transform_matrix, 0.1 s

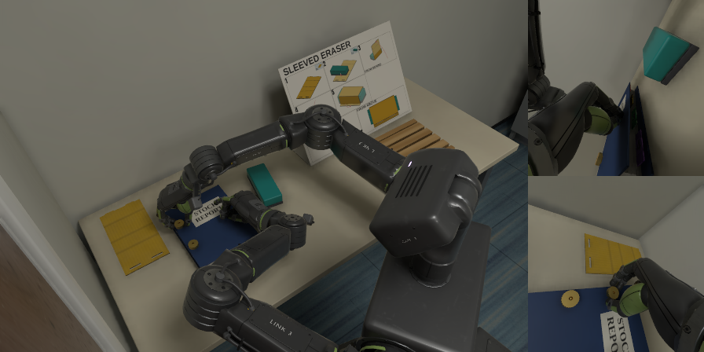R 623 -54 846, -1 0 -100, 91 41 -1, 23, tips 15 28 125, 24 67 125, 6 66 125, -10 41 66, -22 39 60. L 510 -130 841, 70 12 -70, -62 59 -52, 0, tips 12 -45 122, 21 -51 126, 4 -51 126, -12 -47 122, -28 -85 109. Base. Camera 60 478 1748, 34 -61 -72, -90 -42 -7
right matrix: -0.409 0.912 -0.009 0.623 0.912 0.410 0.004 -0.054 0.008 -0.007 -1.000 0.846; gripper: 0.023; thumb: 0.015 0.028 0.125; index: 0.024 0.067 0.125; middle: 0.006 0.066 0.125; ring: -0.010 0.041 0.066; little: -0.022 0.039 0.060
left matrix: -0.353 -0.616 0.704 0.510 -0.796 0.594 0.120 -0.130 -0.492 -0.518 -0.700 0.841; gripper: 0.000; thumb: 0.012 -0.045 0.122; index: 0.021 -0.051 0.126; middle: 0.004 -0.051 0.126; ring: -0.012 -0.047 0.122; little: -0.028 -0.085 0.109
base: 0.000 0.000 0.000

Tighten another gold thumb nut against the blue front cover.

right matrix: -0.407 0.913 -0.012 0.624 0.913 0.407 0.005 -0.054 0.009 -0.009 -1.000 0.846; gripper: 0.005; thumb: 0.015 0.032 0.125; index: 0.024 0.061 0.125; middle: 0.006 0.062 0.125; ring: -0.010 0.041 0.067; little: -0.021 0.039 0.060
left matrix: -0.364 -0.624 0.691 0.509 -0.790 0.600 0.127 -0.129 -0.494 -0.500 -0.711 0.830; thumb: 0.015 -0.047 0.122; index: 0.021 -0.044 0.123; middle: 0.005 -0.047 0.124
